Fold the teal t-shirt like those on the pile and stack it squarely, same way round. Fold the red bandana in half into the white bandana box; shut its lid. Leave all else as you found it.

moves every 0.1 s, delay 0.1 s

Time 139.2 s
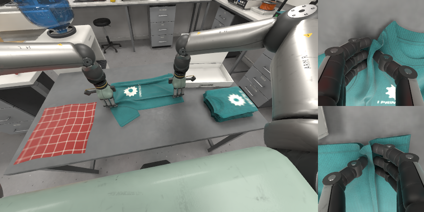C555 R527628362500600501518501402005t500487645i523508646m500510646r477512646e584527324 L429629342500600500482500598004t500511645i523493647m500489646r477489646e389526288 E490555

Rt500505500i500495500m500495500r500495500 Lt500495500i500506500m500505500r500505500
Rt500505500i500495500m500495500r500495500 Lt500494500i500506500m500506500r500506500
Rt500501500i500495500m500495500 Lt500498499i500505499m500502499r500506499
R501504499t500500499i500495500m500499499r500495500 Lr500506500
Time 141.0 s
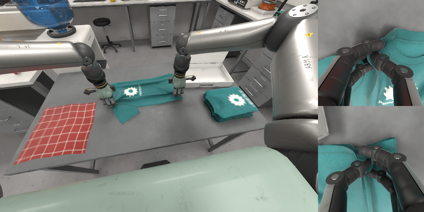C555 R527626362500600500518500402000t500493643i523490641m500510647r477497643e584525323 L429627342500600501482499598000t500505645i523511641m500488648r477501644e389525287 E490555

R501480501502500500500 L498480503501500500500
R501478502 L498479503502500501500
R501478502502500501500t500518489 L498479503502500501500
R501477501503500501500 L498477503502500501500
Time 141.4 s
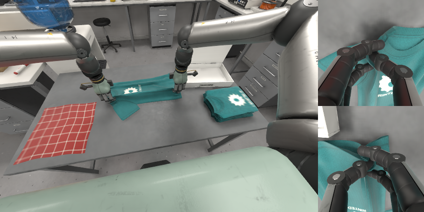C555 R527618363499600503518503402000t500495642i523489640m500511648r477498643e586521321 L428618344499600503482497598000t500505645i523511640m500487648r477501644e389521285 E490555

R501476500503500500500 L499476502503500500500
R500474501503500500500 L499474501504500500500
R500474500504500501500 L499474499504500501500
R500473500505500501500 L500473500505500501500e500485492
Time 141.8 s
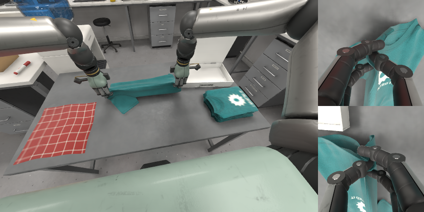C555 R528607364498600508518509402000t500495642i523489640m500511648r477498643e588516318 L428607345499600508482492598000t500505645i523512640m500487648r477501644e387516282 E490555

R501473500506500501500 L500472500506500501500
R501472499507501501500 L500472499507500502500
R500471499507501501500e506485489 L500471499507500502500e499483487
R500471500508500501500e503478486 L499471499508500501500e501478485
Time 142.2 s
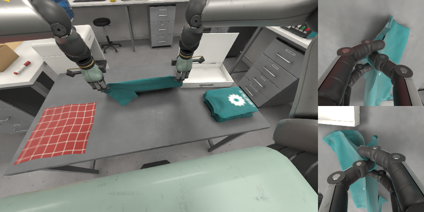C555 R527595365497598518518519403000t500495642i523489640m500511648r477498643e592510314 L428595346496598518483482597000t500505645i523512640m500487648r477501644e386509276 E490555

R500471499508500501500e504479485 L499471499508499501500e499482485
R500470499508500502500m500481492e506485486 L500470499508500501500e498487486
R501471499508500502500 L500470499508500502500
R501471499507500501500 L500470498507500502500
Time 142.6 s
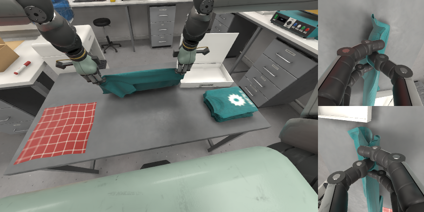C555 R527582365494595530517531406000t500496642i523489640m500511648r477498643e595502307 L427582347494595530483469594000t500505645i523512640m500487648r477500644e385502269 E490555

R501471498506500501500 L501471497506500501500
R500471496506500501500e504487487 L501471496506500501500e500488486
R501471494506500501500e502481482 L500471494506499501500e503482482
R502471490506500501500e503483482 L501472490506500501500e502483481
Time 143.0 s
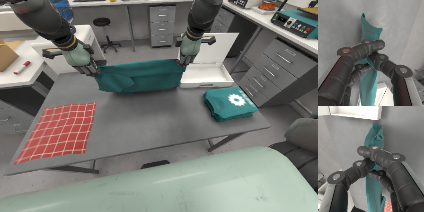C555 R528569364493592539517540410000t500496642i523489640m500511648r477498643e597496301 L428569345493592539483461590000t500504644i523512640m500487648r477500644e385496262 E490555

R502472488505500501500e506489485 L502472488506500501500
R503474487505500501500e507492486 L502473487505500501500t500478486
R503475487505500501500 L502474487505500501500
R503475486504500501500 L502476485505500501500
